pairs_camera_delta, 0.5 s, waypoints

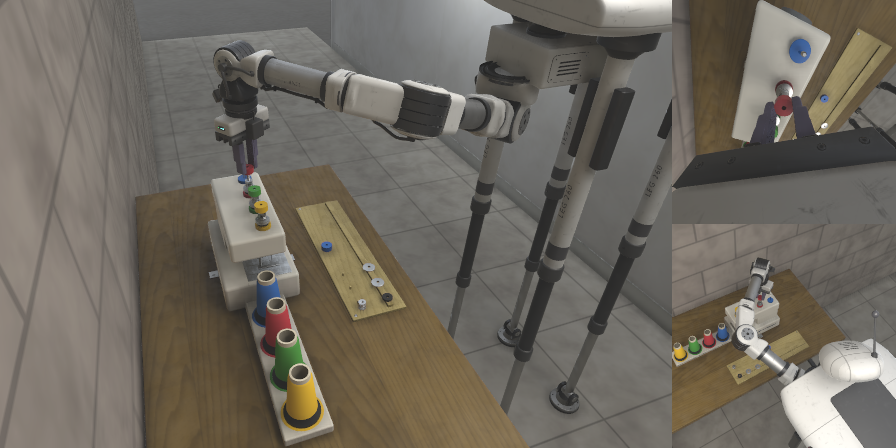R -192 -127 1066, -1 81 58, 59 -47 66, 24. Base. Camera 775, 0 -81 -58

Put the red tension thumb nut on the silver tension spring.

position x=+0 y=+9 z=+7 grip=-23 | base forward=+0 left=+0 turn_left=+0.0
